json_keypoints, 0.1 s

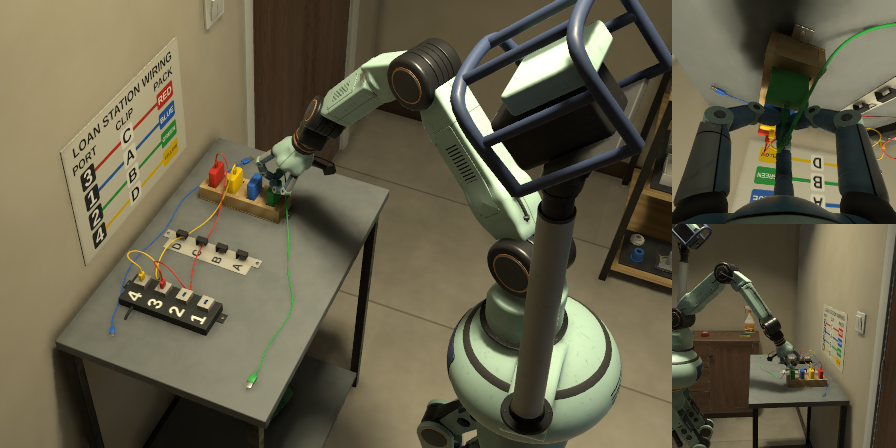R 582 -217 95, 49 2 -87, 21 97 13, 5, tips 0 -12 132, 7 10 132, -6 3 129. Base. Camera -17 1139 1435, 22 -68 -70, -93 -36 5
{"arm": {"points": [524.2, -218.8, 200.1, 579.8, -229.0, 93.6, 585.0, -204.7, 96.9], "thumb": [0.0, -12.5, 132.3], "index": [7.4, 9.8, 131.8], "middle": [-6.1, 3.1, 129.4]}, "base": [0.0, 0.0, 0.000]}

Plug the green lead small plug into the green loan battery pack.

{"arm": {"points": [527.5, -214.8, 197.3, 581.5, -225.7, 90.2, 585.7, -206.2, 92.2], "thumb": [0.0, -5.6, 128.5], "index": [1.5, 0.5, 126.2], "middle": [-1.6, 1.4, 126.8]}, "base": [0.2, 0.0, 0.000]}
